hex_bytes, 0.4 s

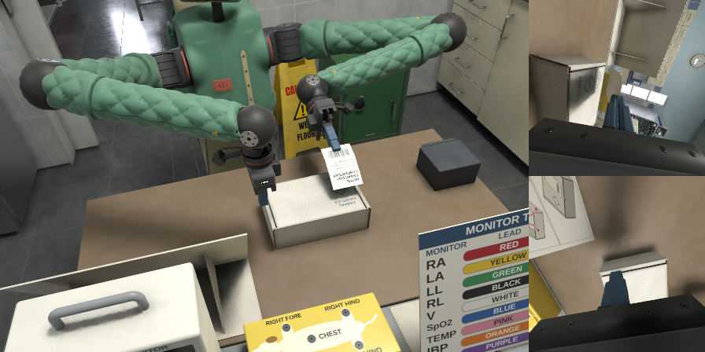R -62 694 693, -1 100 0, -22 0 98, 0. L 124 670 839, 20 26 -94, 5 -97 -26, 0. Base. Camera 832, -6 67 74, 100 8 0

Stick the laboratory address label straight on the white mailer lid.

813801800800800800FFF3A57AA95C800800800FFF800800800
